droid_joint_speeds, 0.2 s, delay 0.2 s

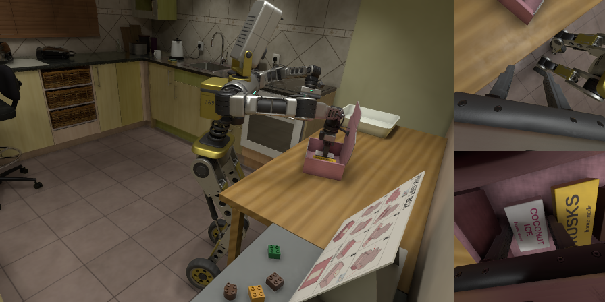R joints 94 -1 -108 66 102 -75 67, 482 48 24, 0 0 -100, -3 -100 0, 59. L joints 90 74 -75 121 112 -87 -18, 355 231 167, 0 -37 -93, -93 -35 14, 50. Torso joints 392. Base. Camera 352 -1273 611, -24 87 -44, 95 29 7

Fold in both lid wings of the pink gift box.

[0.34, 0.06, 0.21, 0.08, 0.21, -0.31, 0.00, 0.46, 0.07, -0.63, -0.01, -1.09, 0.24, -0.10, -0.95, 0.55, -0.010, 0.000, 0.000, 0.00]
